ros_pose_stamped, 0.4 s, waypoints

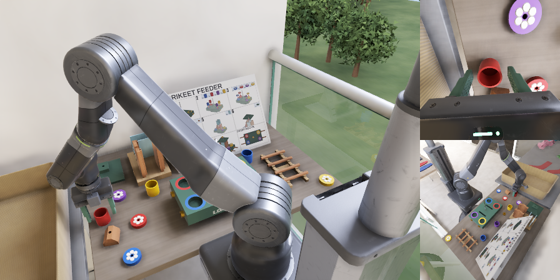R 436 357 36, -1 0 -100, -1 -100 0, 66. Base. Camera -294 258 738, 76 -31 -57, -41 -91 -6
pose: {position: {x: 0.4360, y: 0.3570, z: 0.0356}, orientation: {x: -1.000, y: 0.004, z: 0.004, w: 0.001}}
gripper: {position: 0.0660}
base: {forward: 0.0000, left: 0.0000, turn_left: 0.000}

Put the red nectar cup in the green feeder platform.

pose: {position: {x: 0.4354, y: 0.3577, z: 0.0357}, orientation: {x: -1.000, y: 0.004, z: 0.003, w: 0.001}}
gripper: {position: 0.0332}
base: {forward: -0.0001, left: 0.0001, turn_left: 0.000}
